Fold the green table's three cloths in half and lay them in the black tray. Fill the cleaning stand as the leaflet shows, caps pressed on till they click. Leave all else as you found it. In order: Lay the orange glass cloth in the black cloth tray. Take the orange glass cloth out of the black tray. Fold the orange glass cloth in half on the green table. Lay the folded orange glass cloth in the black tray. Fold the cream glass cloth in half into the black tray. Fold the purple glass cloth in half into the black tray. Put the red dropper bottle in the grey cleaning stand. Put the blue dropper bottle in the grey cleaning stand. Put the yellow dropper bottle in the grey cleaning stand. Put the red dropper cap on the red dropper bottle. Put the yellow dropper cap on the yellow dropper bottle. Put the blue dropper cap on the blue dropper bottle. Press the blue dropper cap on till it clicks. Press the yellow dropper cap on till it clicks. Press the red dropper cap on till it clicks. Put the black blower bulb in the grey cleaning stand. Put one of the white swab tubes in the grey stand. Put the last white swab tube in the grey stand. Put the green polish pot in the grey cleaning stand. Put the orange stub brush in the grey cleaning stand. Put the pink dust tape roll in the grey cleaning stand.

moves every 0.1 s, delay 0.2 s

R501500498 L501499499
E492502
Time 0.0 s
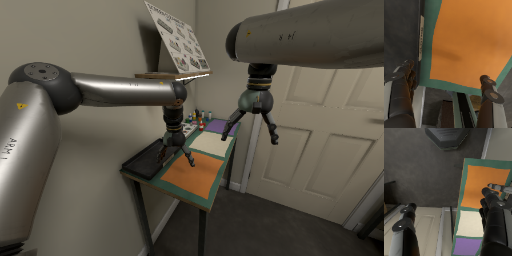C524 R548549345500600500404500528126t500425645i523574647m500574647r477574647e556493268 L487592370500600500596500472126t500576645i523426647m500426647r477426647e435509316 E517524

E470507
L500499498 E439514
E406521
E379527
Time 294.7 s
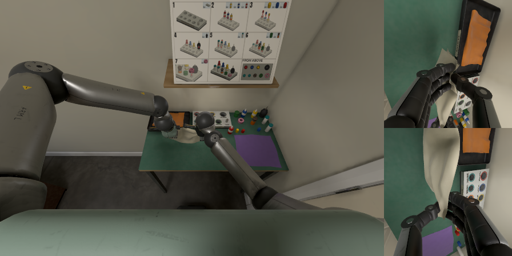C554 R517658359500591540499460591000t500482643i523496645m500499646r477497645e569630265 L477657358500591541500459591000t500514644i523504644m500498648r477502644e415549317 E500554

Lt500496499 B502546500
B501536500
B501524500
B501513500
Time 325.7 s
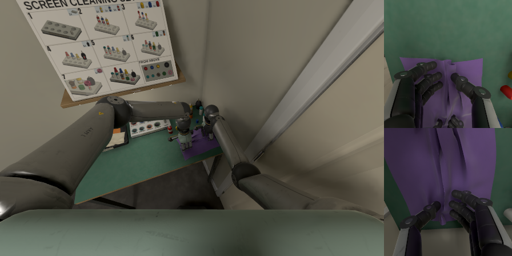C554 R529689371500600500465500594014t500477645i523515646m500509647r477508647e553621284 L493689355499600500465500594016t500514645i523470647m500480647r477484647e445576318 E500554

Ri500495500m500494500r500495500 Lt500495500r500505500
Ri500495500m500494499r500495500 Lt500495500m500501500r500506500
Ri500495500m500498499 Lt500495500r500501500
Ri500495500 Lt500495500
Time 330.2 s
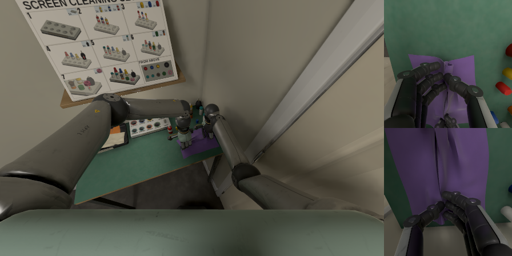C554 R529687371500600501465499594000t500485644i523498645m500501647r477495644e553621283 L493686355498600501465499594000t500500643i523477645m500483647r477494646e443573318 E500554

hold
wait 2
L499499498
hold
hold
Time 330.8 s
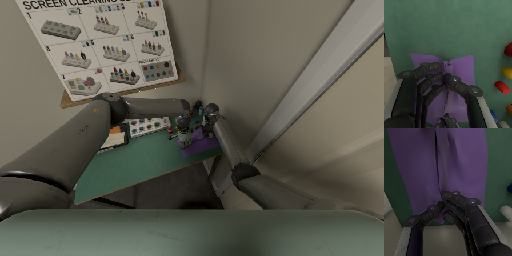C554 R529687371500600501465499594000t500485644i523498645m500501647r477495644e553621283 L493685355498600500465499594000t500500643i523477645m500483647r477495645e443573319 E500554

L500499499
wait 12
R501497499 L500498499
R501495498 L500496499
R500493498 L500494499
R500492498 L499493499
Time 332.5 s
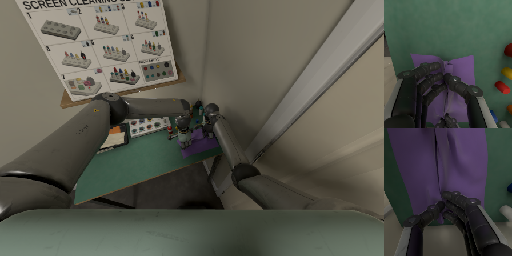C554 R530686371500600501465499594000t500485644i523498645m500501647r477495644e553621282 L493685355498600500465499594000t500500643i523477645m500483647r477495645e443573319 E500554

R500492499 L499492499
R500492499 L500492499
R499491499 L500493499
R500491499 L500493499
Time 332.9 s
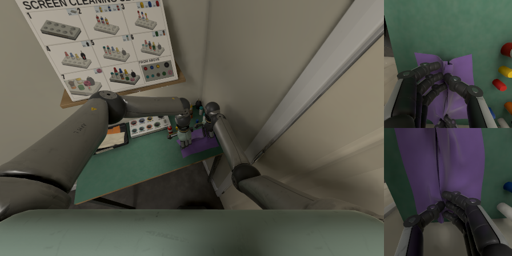C554 R530683371500600501465499594000t500485644i523498645m500501647r477495644e553621282 L492682355498600501465499594000t500500643i523477645m500483647r477495645e442571319 E500554

R500492499 L500493499
R500492498 L500493499
R500491498 L500493499e503494502
R500492499 L500492499
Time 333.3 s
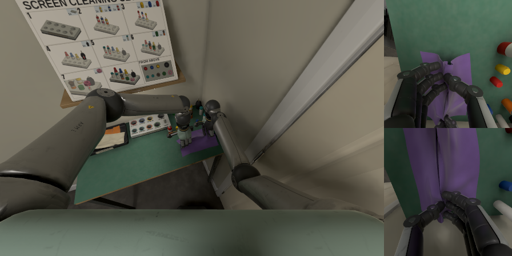C554 R530680371500600501465499594000t500485644i523498645m500501647r477495644e552621282 L493680355498600501465499594000t500500643i523477645m500483647r477495645e441570319 E500554

R500494499 L500494500
R500495499 L500496499
hold
hold
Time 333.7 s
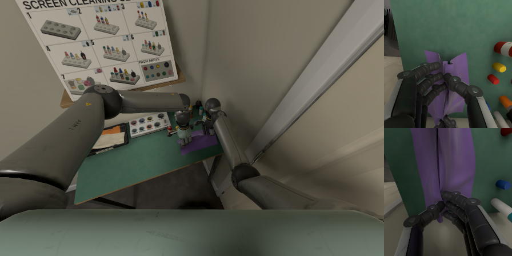C554 R529677371500600501465499594000t500485644i523498645m500501647r477495644e552621282 L493677356498600501465499594000t500500643i523477645m500483647r477496645e441567320 E500554

hold
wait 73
R499494498502501500500 L499494499502501500500
R497489497504502501500 L497489500504503501500
R496485495506504502500 L494484501507504502500
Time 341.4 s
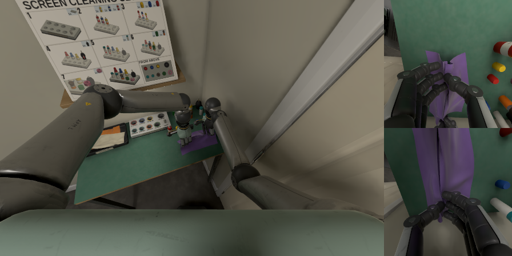C554 R529676371500600501466499594000t500485644i523498645m500501647r477495644e552621282 L493676355498600501465499594000t500500643i523477645m500483647r477496645e441567320 E500554

R495482494508505502500 L493482500508505502500
R494482493509505502500 L492483500508505501500
R493485494508506502500 L491485501508506501500
R492486494508507502500 L489486502508507502500
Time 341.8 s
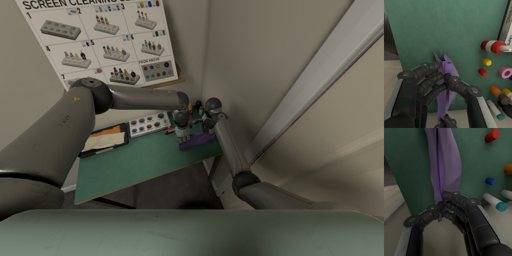C554 R528670369497599511471488595000t500485644i523498645m500501647r477495644e553625276 L490670356497599511472488595000t500500643i523477645m500483647r477496645e436562320 E500554

R491487493507507501500 L489486503507507501500
R491488492507507501500 L489488502507507501500
R490488492507507501500 L488488502507507501500
R489490490507508501500 L487489502507508501500
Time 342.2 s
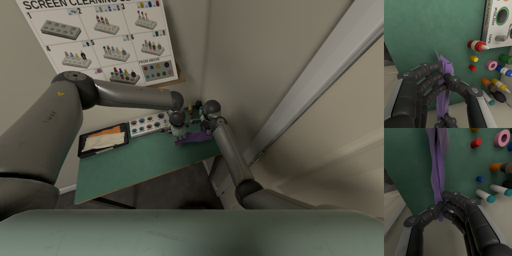C554 R524664367497597523482477596000t500485644i523498645m500501647r477495644e555628271 L485664358497597523482477596000t500500643i523477645m500483647r477496645e429557320 E500554

R489490490507508501500 L487490503507507501500
R489492491507507501500 L487493502506506500500
R489494492506506501500 L488494503506506500500
R492496493504504501500 L490496502505505501500
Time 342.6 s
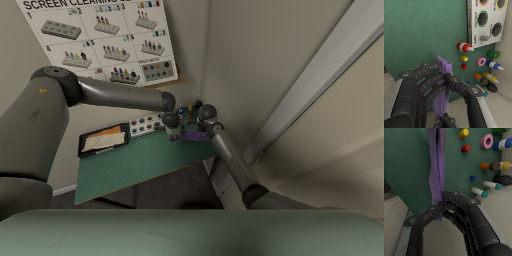C554 R519659364499594534493466594000t500485644i523498645m500501647r477495644e561630267 L480659360498594533493467594000t500500643i523477645m500483647r477496645e421553319 E500554

R495497494502502501500 L494497500503503501500
R498498496501501500500
L500499499
hold
